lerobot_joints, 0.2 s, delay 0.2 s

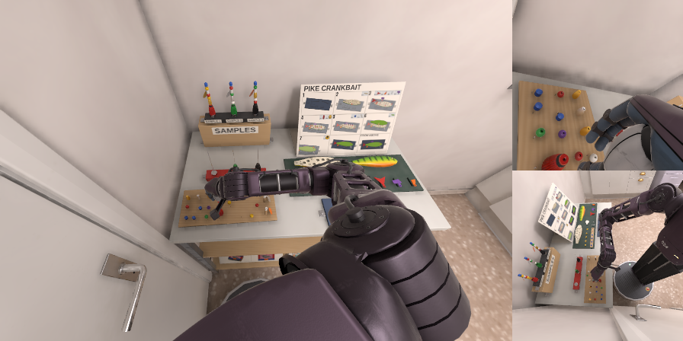R joints 31 45 -60 124 20 -73 53, 422 -99 104, 0 0 -100, 96 27 0, 19, tips 13 23 105, 20 55 106, 6 55 105, -8 34 56, -18 33 50. Torso joints 806. Base. Head -34 54. Camera 111 -43 668, 49 -33 -81, -56 -83 0
{"j1.pos": 30.9, "j2.pos": 45.3, "j3.pos": -60.2, "j4.pos": 123.9, "j5.pos": 20.2, "j6.pos": -72.9, "j7.pos": 52.6, "grip.pos": 24, "thumb_x.pos": 12.6, "thumb_y.pos": 23.4, "thumb_z.pos": 104.7, "index_x.pos": 20.1, "index_y.pos": 55.1, "index_z.pos": 105.5, "middle_x.pos": 5.7, "middle_y.pos": 55.3, "middle_z.pos": 105.4, "ring_x.pos": -8.0, "ring_y.pos": 33.9, "ring_z.pos": 55.7, "little_x.pos": -18.3, "little_y.pos": 33.0, "little_z.pos": 49.5, "t1.pos": 806.5, "forward.pos": 0.0, "left.pos": 0.0, "turn_left.pos": 0.0, "pan.pos": -33.9, "tilt.pos": 54.0}

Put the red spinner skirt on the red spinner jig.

{"j1.pos": 28.7, "j2.pos": 43.9, "j3.pos": -61.2, "j4.pos": 120.7, "j5.pos": 16.9, "j6.pos": -69.8, "j7.pos": 52.7, "grip.pos": 24, "thumb_x.pos": 12.5, "thumb_y.pos": 23.5, "thumb_z.pos": 104.7, "index_x.pos": 20.1, "index_y.pos": 55.1, "index_z.pos": 105.5, "middle_x.pos": 5.8, "middle_y.pos": 54.7, "middle_z.pos": 105.6, "ring_x.pos": -8.0, "ring_y.pos": 33.9, "ring_z.pos": 55.8, "little_x.pos": -18.0, "little_y.pos": 33.0, "little_z.pos": 48.7, "t1.pos": 806.5, "forward.pos": 0.1, "left.pos": 0.1, "turn_left.pos": 0.0, "pan.pos": -33.9, "tilt.pos": 54.0}
